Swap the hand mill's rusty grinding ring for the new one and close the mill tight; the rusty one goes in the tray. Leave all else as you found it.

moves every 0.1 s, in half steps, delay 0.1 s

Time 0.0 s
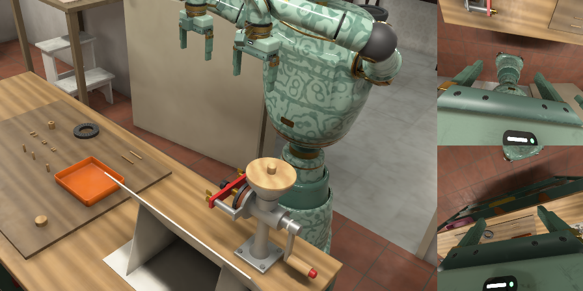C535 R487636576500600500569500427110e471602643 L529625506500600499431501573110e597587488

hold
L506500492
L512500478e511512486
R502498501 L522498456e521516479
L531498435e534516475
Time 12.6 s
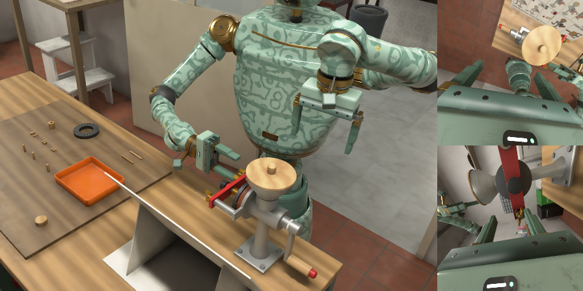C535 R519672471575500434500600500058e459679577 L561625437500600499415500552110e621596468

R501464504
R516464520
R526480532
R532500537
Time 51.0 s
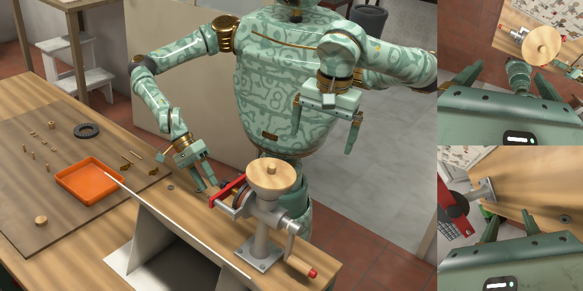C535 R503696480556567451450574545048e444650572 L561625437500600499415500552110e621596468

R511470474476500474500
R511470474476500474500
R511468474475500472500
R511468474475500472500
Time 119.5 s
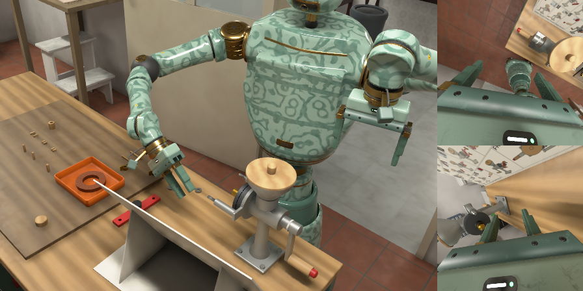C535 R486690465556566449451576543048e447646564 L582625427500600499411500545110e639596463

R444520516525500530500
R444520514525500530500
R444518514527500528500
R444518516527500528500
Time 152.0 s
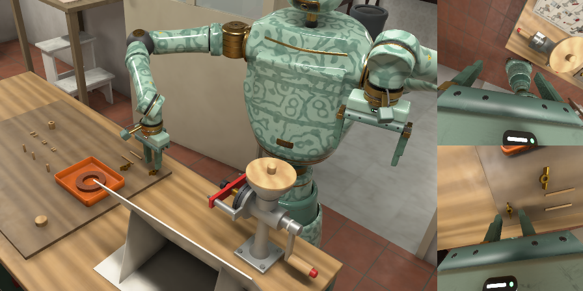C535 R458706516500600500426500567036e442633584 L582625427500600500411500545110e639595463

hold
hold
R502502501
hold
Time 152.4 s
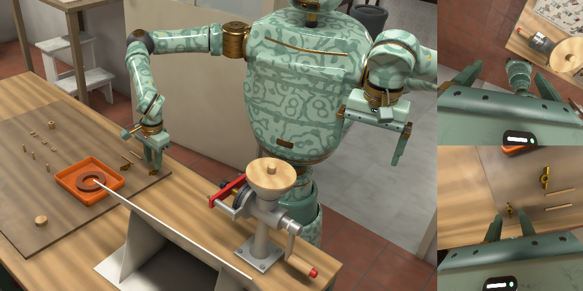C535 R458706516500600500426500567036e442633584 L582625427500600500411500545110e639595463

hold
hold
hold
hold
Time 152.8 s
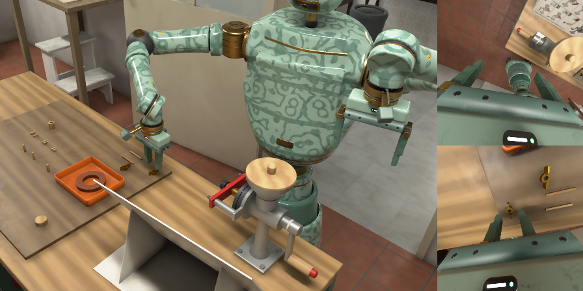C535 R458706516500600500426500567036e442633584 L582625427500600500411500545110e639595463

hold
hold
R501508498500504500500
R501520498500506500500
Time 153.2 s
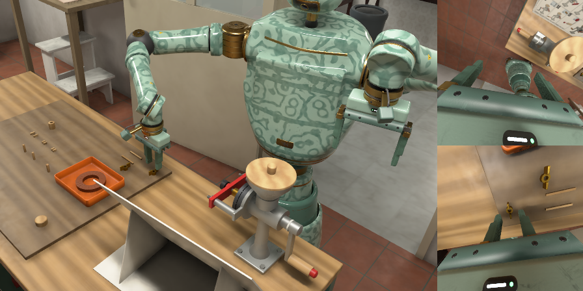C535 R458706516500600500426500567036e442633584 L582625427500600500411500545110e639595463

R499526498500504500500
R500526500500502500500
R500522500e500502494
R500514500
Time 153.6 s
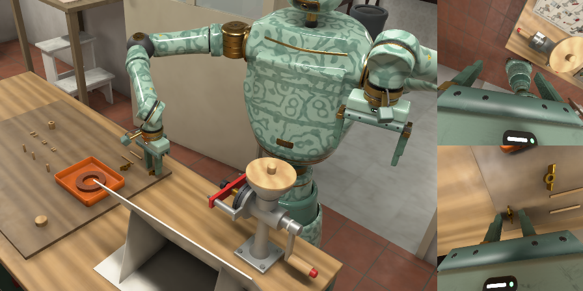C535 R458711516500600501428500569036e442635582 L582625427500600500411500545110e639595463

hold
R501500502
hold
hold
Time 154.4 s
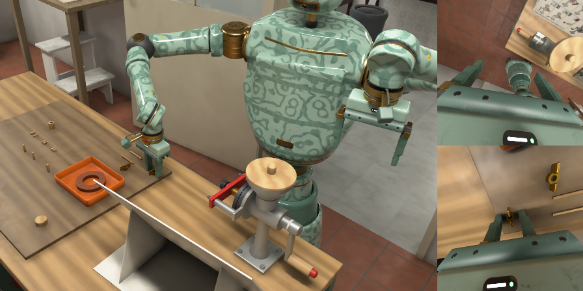C535 R458713516500600500428500569036e442635582 L582625427500600500411500545110e639596463

hold
hold
hold
hold
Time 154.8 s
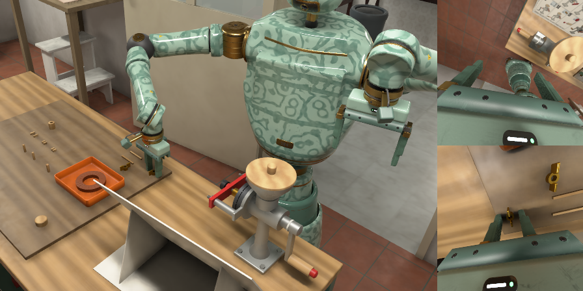C535 R458713516500600500428500570036e442635582 L582625427500600500411500545110e639596463

hold
hold
hold
R500500500500500500464
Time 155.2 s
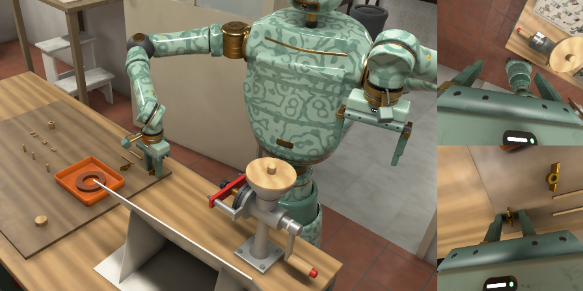C535 R458713516500600500428500570036e442635582 L582625427500600500411500545110e639596463

hold
hold
hold
hold
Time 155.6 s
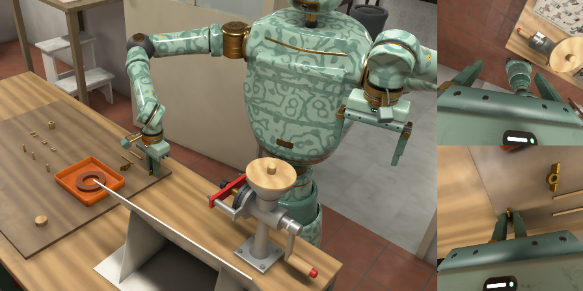C535 R458713516500600500428500570015e442635582 L582625427500600500411500545110e639596463

R502488501
R504468499
R516458491492498494500
R534456480481496485500
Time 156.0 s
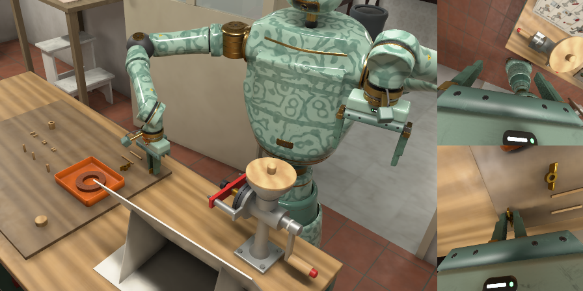C535 R458710516500600500428500570015e442634582 L582625427500600500411500545110e639596463

R544464472475494480500
R547474469473494479500
R551480466472494477500
R551480466472494477500
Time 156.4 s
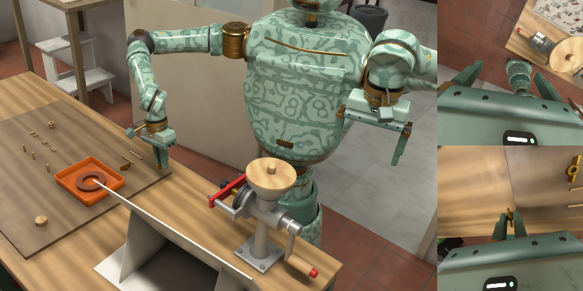C535 R465703511511598486427517566015e442634587 L582625427500600500411500545110e639596463

R551478466472494477500
R551478468470494477500
R549478469470494477500
R549476469472494477500
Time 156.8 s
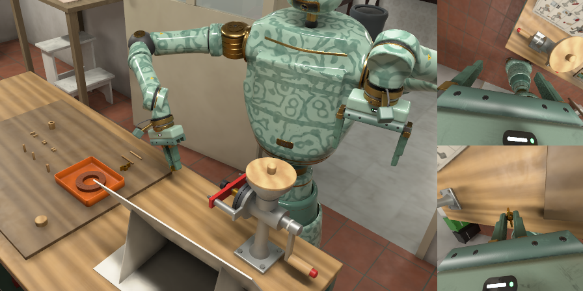C535 R478698502530589465429546554015e442636590 L582625427500600500411500545110e639596463

R549476469472494477500
R550476471471494479500e502510499
R550476471471494479500
R550474471472494477500
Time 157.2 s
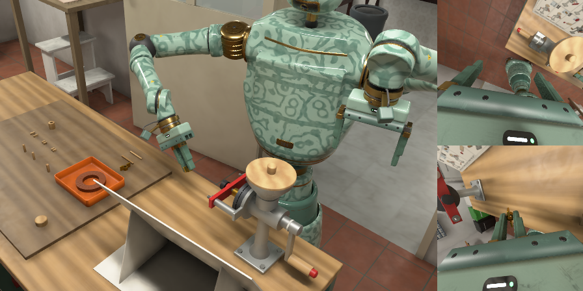C535 R489693495546573449437567539015e442639590 L582625427500600500411500545110e639596463

R550474471472494477500
R548474471472494477500
R548474471472494477500
R548474471471494479500
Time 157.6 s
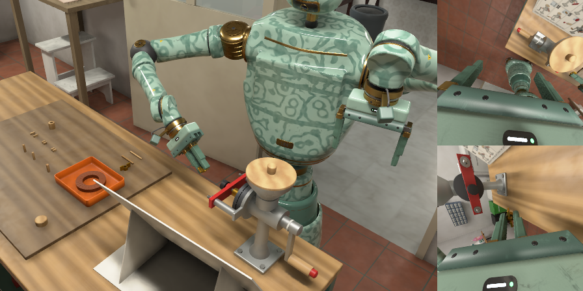C535 R500687488559552439448583520015e443644588 L582625427500600500411500545110e639596463

R547474474471494479500
R547474474472494477500
R547474474472494477500
R546476472471494479500
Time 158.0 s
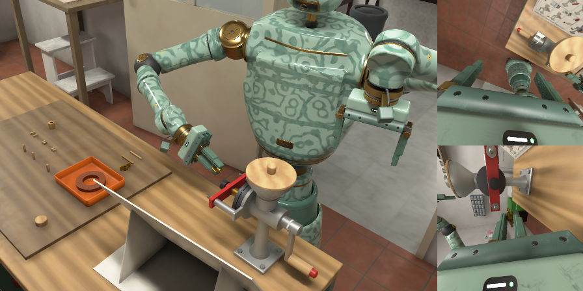C535 R509682483568531434460592502015e447656585 L582625427500600500411500545110e639596463

R540480474473496481500
R533486478478496483500
R521492486486498489500
R509498495494500495500
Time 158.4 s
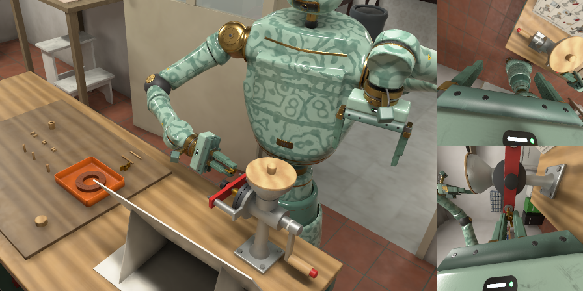C535 R519677476574504433477595479015e456672581 L582625427500600500411500545110e639596463

hold
hold
hold
hold
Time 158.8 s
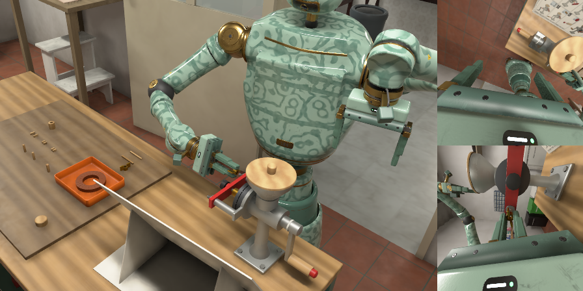C535 R520677475574501433479595477015e458675580 L582625427500600499411500545110e639596463

hold
hold
hold
hold
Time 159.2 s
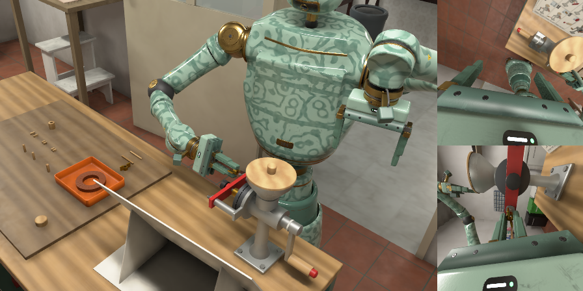C535 R520677475575501433479595477015e458674580 L582625427500600500411500545110e639596463

hold
hold
hold
hold
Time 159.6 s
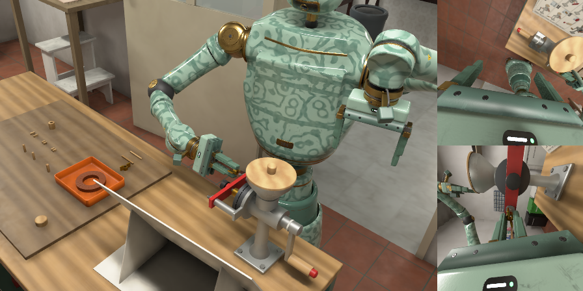C535 R520677475575501433479595477015e458674580 L582625427500600500411500545110e639596463

hold
hold
hold
hold
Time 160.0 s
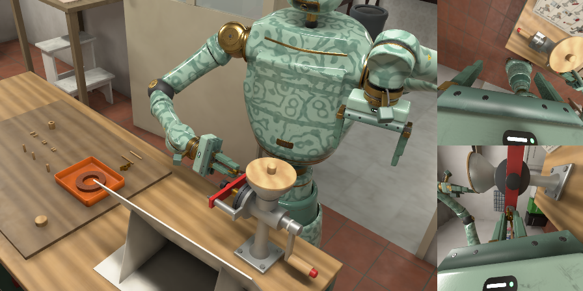C535 R520677475575501433479595477015e458674580 L582625427500600500411500545110e639596463

R507498496
R512498490
R513500488500502500500
R511500488
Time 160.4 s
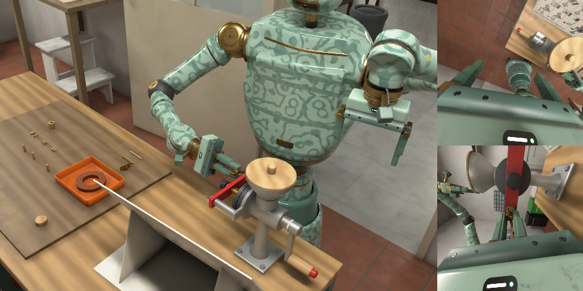C535 R521677474575501433479595477015e458675579 L582625427500600499411500545110e639596463

R514498490
R512498492505500496500
R508500498531498472500
R506498498559500445500
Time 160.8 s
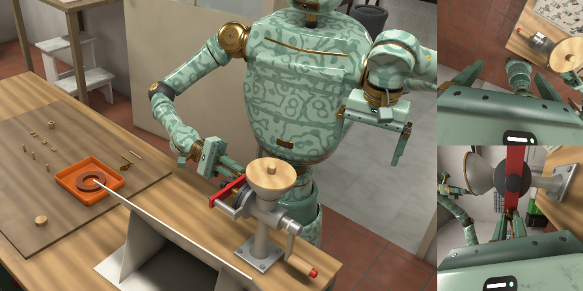C535 R523677472574501433480596479015e458675577 L582625427500600500411501545110e639596463

R506498498574500432500
R506500498571498435500
R502500501544498460500
R501500504516500485500
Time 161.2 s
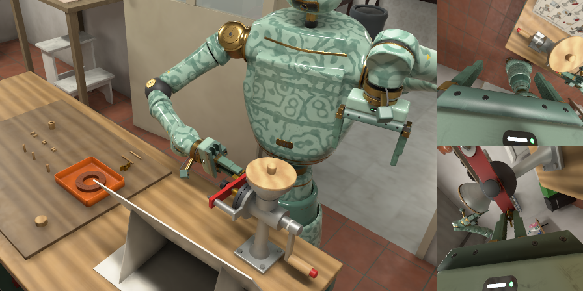C535 R523677472574501433519596521015e456671575 L582625427500600499411501545110e639596463

hold
hold
hold
R501500504500500500540
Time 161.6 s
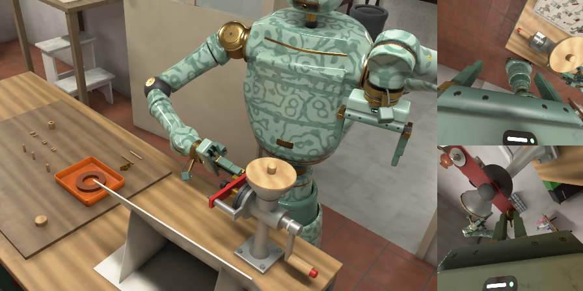C535 R523677472574500433530590533015e455670575 L582625427500600500411500545110e639596463

R501500504500500500540
R501500504500500500538
hold
R498496501
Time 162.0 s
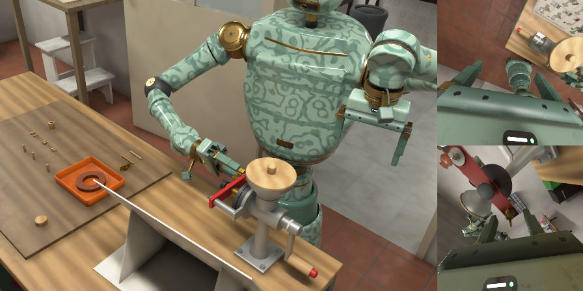C535 R523677472574500433530590533058e455670575 L582625427500600500411500545110e639596463

R492488500500498500500
R488478503
R495472510
R504470513
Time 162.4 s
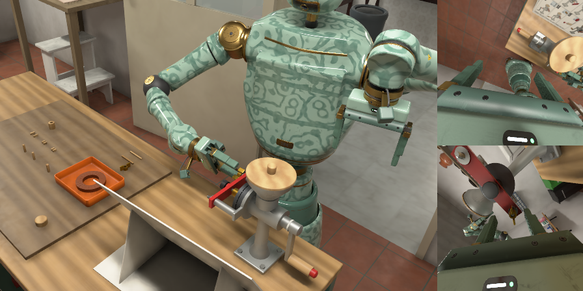C535 R522675472574501433529589534058e454668576 L582625427500600500411500545110e639596463

R507468510
R501466504
R491470490
R481476478
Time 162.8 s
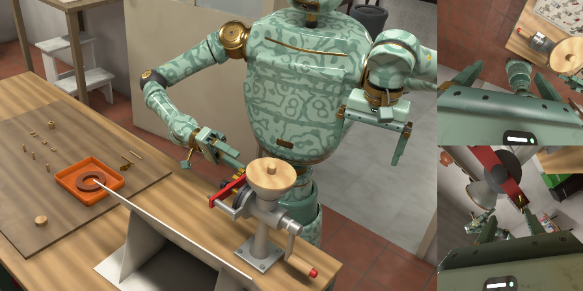C535 R522668474574501433529589534058e451664576 L582625427500600500411500545110e639596463

R473492471
R471512467
R478530473
R488540487
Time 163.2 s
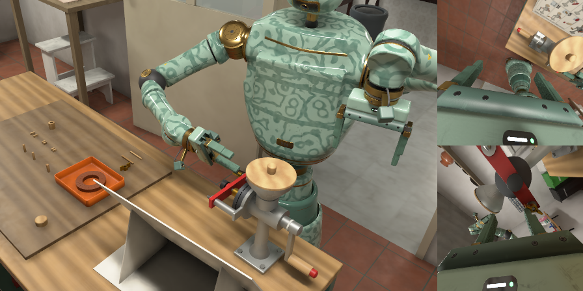C535 R518666470575501434529589534058e452663573 L582625427500600499411500545110e639596463

R507536508
R521526523
R530506533
R531484535
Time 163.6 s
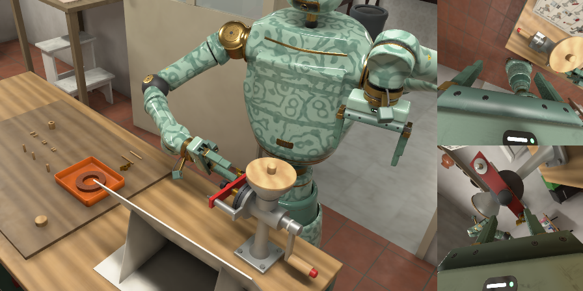C535 R518673469574500433530589533057e454667574 L582625427500600500411500545110e639596463

R527466529
R515460514
R494466493
R481476477
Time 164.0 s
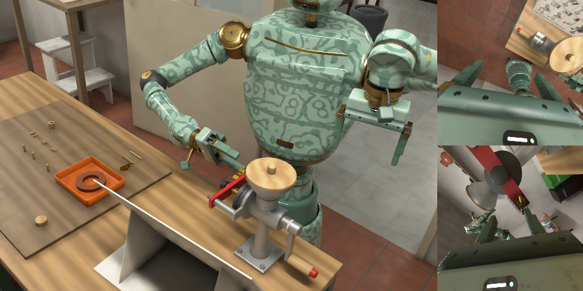C535 R522668474574501433529590533058e451664576 L582625427500600499411500545110e639596463

R471494467
R470514469
R476530476
R491540490
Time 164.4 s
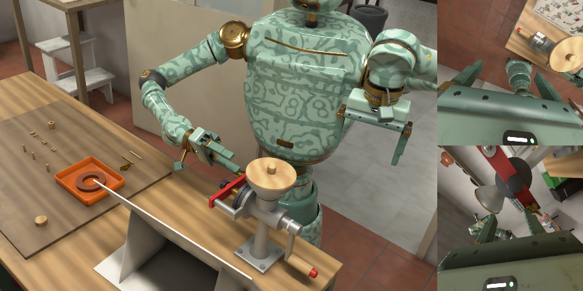C535 R517667468575500434529589534058e452663572 L582625427500600499411500545110e639596463

R509534508500500500500
R522524525499500502500
R533504536493500506500
R534482538489500512500
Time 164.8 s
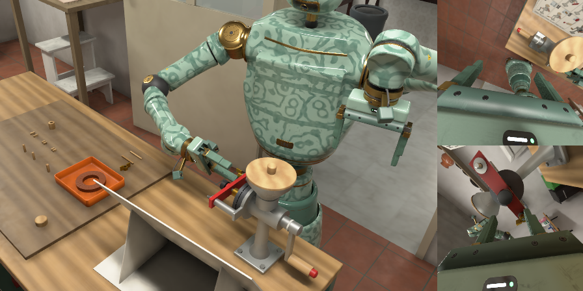C535 R518673469575500433529590533057e454667573 L582625427500600500411500545110e639596463

R530464533486498515500
R515458516482498516500
R496464495482500516500
R482474480482500516500
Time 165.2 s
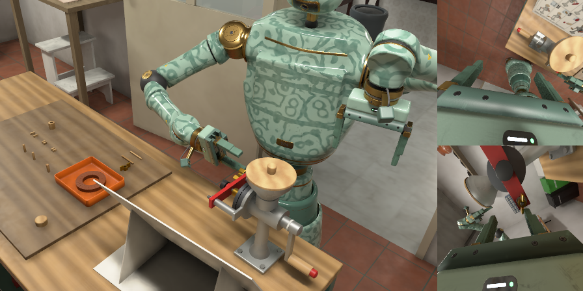C535 R523669475575501433521595525058e452664576 L582625427500600499411500545110e639596463

R475494472482500516500
R476514474482500516500
R485530484480500516500
R500536500482500516500
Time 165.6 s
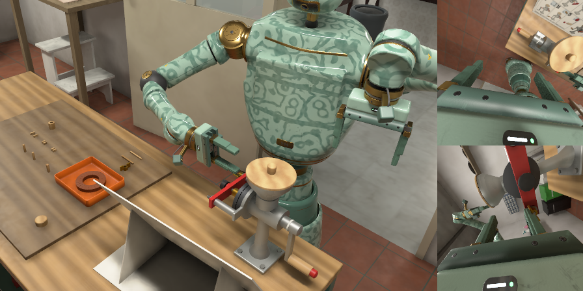C535 R519666470575501434507599510058e452665573 L582625427500600499411500545110e639596463

R518532518482502516500
R530524533482502516500
R537506541482500516500
R540488543484498517500
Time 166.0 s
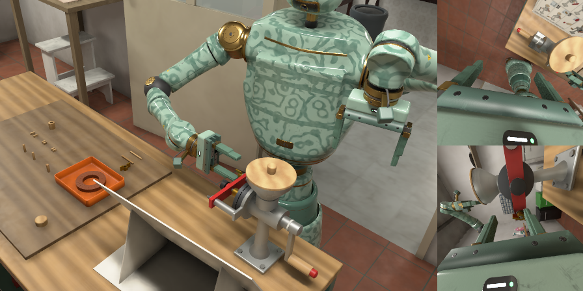C535 R521672472574500433495600494058e455671577 L582625427500600500411500545110e639596463

R527472528482498518500
R509466508482500516500
R491466490482500516500
R479476477482498516500
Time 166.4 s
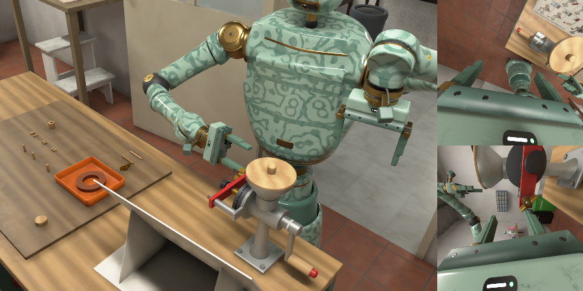C535 R527668478574501433482597481058e453668579 L582625427500600500411500545110e639596463

R475494472482500516500
R478516475482500516500
R491534490482500516500
R503540503483502513500
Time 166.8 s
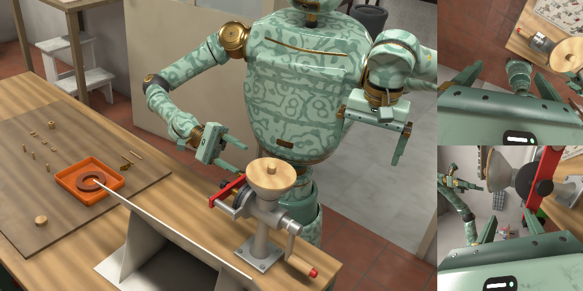C535 R522666473575501434471590468057e454669576 L582625427500600499411500545110e639596463

R512538513
R518530520499500502500
R522516525
R519504523
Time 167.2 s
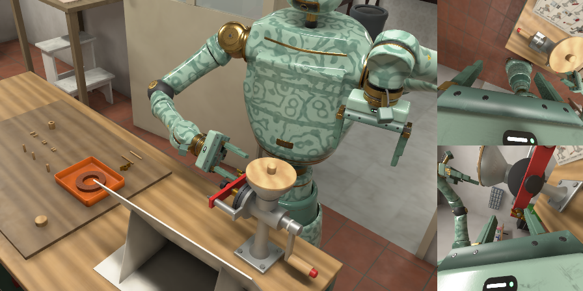C535 R524674475574500433465585461058e458675579 L582625427500600500411500545110e639596463

R513500517
R507502504
R497508482
R488510466
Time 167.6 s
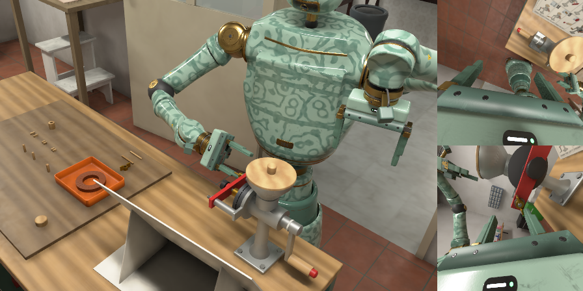C535 R527674478575501433465585461058e458675580 L582625427500600500411500545110e639596463

R489510468
R492508479
R495502491
hold
